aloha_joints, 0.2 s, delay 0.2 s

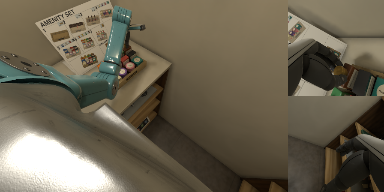R joints -46 -1 9 104 -22 -22 42, 138 -321 685, 0 0 -100, 88 -48 0, 96, tips 15 -12 123, 21 106 124, 4 106 125. L joints 34 17 22 87 -15 -88 25, 510 527 972, -1 1 -100, -56 -83 0, 17, tips 17 -31 124, 23 -64 125, 6 -63 125. Torso joints 381. Base. Head 40 58. Camera 97 44 1422, 40 34 -85, 65 -76 0
[0.600, 0.292, 0.380, 1.525, -0.265, -1.544, 0.436, 0.18, 0.017, -0.031, 0.124, 0.023, -0.064, 0.125, 0.006, -0.063, 0.125, -0.796, -0.022, 0.160, 1.815, -0.380, -0.377, 0.725, 1.00, 0.015, -0.012, 0.123, 0.021, 0.106, 0.124, 0.004, 0.106, 0.125, 0.381, 0.000, 0.000, 0.000, 0.702, 1.016]

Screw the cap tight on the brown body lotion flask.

[0.535, 0.494, 0.445, 1.442, 0.438, -1.467, -0.325, 0.03, 0.017, -0.055, 0.115, 0.022, -0.052, 0.121, 0.006, -0.050, 0.120, -0.796, -0.022, 0.160, 1.815, -0.380, -0.378, 0.724, 1.00, 0.015, -0.012, 0.123, 0.021, 0.106, 0.124, 0.004, 0.106, 0.125, 0.381, 0.000, 0.000, 0.000, 0.699, 1.015]
